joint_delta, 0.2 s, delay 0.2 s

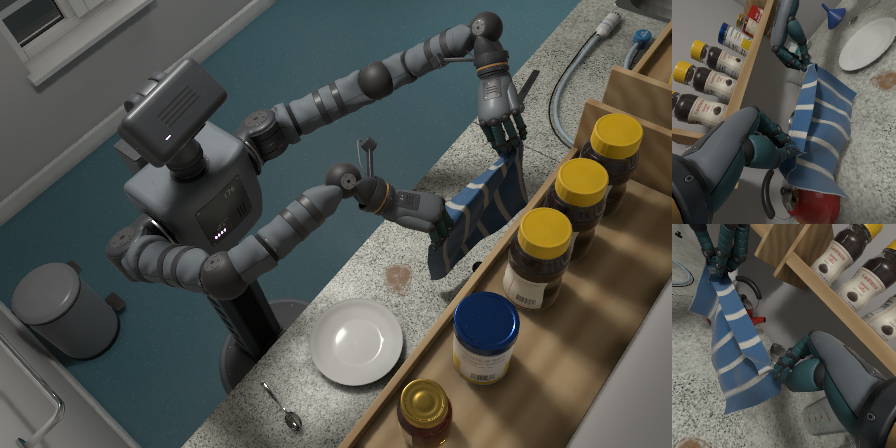R joints 111 -6 -85 71 -115 65 -123, 509 199 1180, 26 14 -96, 84 46 30, 0, tips 17 41 125, 23 54 127, 7 51 127, -13 47 122, -28 49 109. L joints 106 59 -59 42 105 -96 -77, 510 420 1214, 40 1 -92, -43 88 -18, 0, tips 15 -40 125, 22 -52 126, 5 -51 126, -13 -47 121, -28 -49 110. Torso joints 752. Camera 866 -317 2136, -45 36 -82, 76 64 -14

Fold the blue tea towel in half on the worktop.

R499502499504499500502501t503540478i496475488m498487493r500501500l500500500 L499501500501500501500500t505462479i496525488m500510494r500499501l500500500
